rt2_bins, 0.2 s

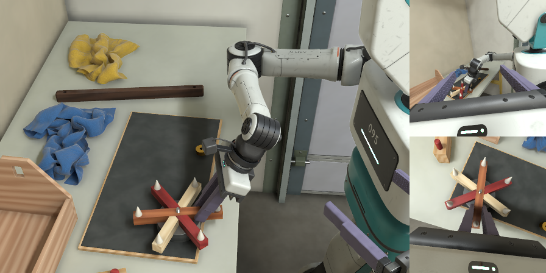R 484 -28 57, 46 -1 -89, -1 -100 1, 21. L 244 205 346, 39 -92 -7, -92 -39 1, 128. Base. Camera 540 700 940, -7 -74 -67, -100 9 0

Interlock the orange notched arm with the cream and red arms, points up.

0 128 128 128 128 128 128 179 128 128 128 128 128 128 0 128 128 128
